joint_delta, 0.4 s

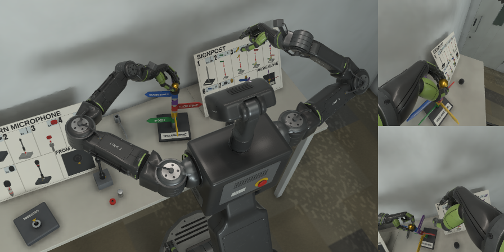R joints 92 80 -40 133 -89 78 -79, 382 -222 498, 33 70 -64, 90 -43 0, 26, tips 15 18 124, 15 76 126, 6 43 74, -10 40 66, -21 39 60. L joints 95 41 -95 95 132 -47 6, 452 12 294, -48 -46 -75, -69 73 0, 18, tips 19 -30 124, 24 -64 125, 5 -61 123, -10 -43 56, -22 -42 51. Torso joints 459. Base. Camera -491 480 1590, 48 -28 -83, -44 -90 5

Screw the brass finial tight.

R501499500499500501500499t500500500i500500500m500500500r500500500l500500500 L492477508457537452436485t494470487i497517494m501508497r500500500l501501501 B500500500
